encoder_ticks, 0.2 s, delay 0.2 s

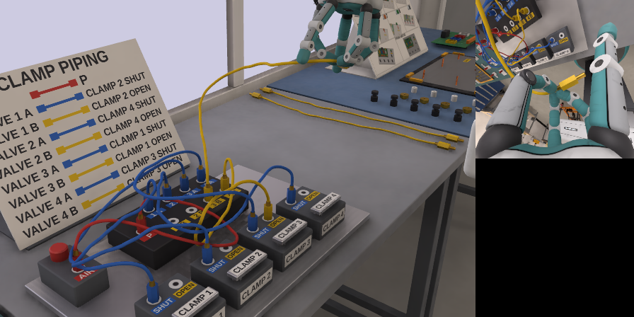R joints 3 3 129 25 56 150, 428 67 292, -7 35 -93, -98 -18 0, 2, tips 0 -8 133, 97 -31 142, 6 8 133, -6 7 133, -89 -29 145. Torso joints 802. Base. Camera -2 843 558, 57 -69 -45, -77 -64 -1
2086,2083,3515,2332,2683,3759,2,0,-8,133,97,-31,142,6,8,133,-6,7,133,-89,-29,145,802,0,0,2048

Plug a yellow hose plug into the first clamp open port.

1966,2042,3563,2431,2698,3760,0,0,2,124,100,-33,139,-1,-1,125,1,-1,125,-89,-29,145,802,0,0,2048
